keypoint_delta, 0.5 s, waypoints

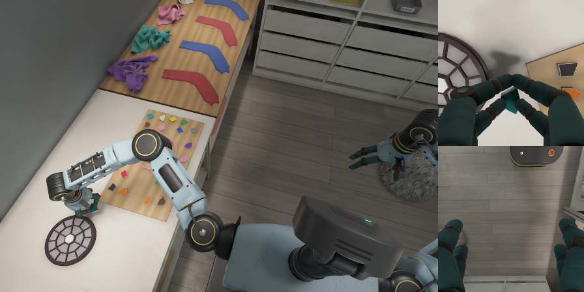R 504 700 338, 0 100 0, -96 0 28, 112, tips 19 -66 131, 19 66 131, -19 66 131, -19 -66 131. L -473 932 284, -7 100 6, 60 -1 80, 0, tips 19 7 128, 19 -4 127, -19 -14 130, -19 13 131. Base. Camera 1791, 2 86 50, 100 -2 0

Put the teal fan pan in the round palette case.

R500500500501500500501500500 L434529428490500498498500494t500487493i500520487m500529484r500471483 B500500500
